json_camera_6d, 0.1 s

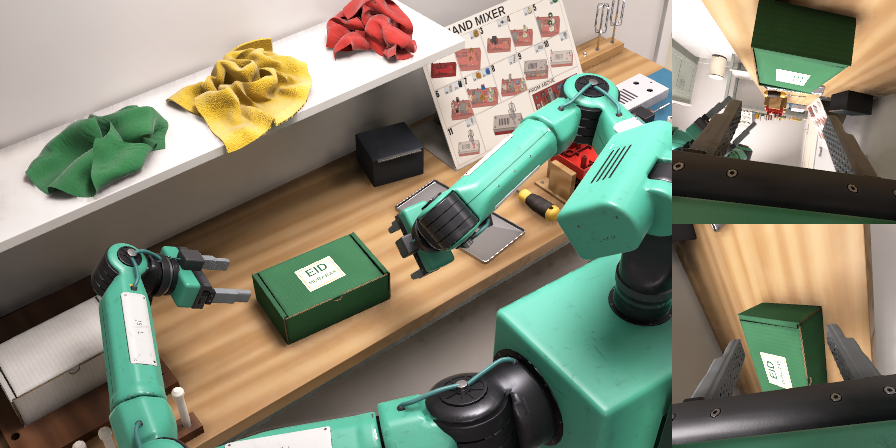R 125 48 1549, -23 25 94, 43 89 -13, 80. L -178 96 1501, 77 9 63, -49 -56 67, 80. Base. Camera 1211, -6 -75 -66
{"right": {"position": [0.125, 0.048, 1.549], "rotation": [0.873, -0.370, 0.318, 0.428, 0.894, -0.134], "gripper": 0.080}, "left": {"position": [-0.178, 0.096, 1.501], "rotation": [-0.413, 0.826, 0.383, -0.486, -0.556, 0.675], "gripper": 0.080}, "base": [0.000, 0.000, 0.000]}

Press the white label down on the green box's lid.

{"done": true}
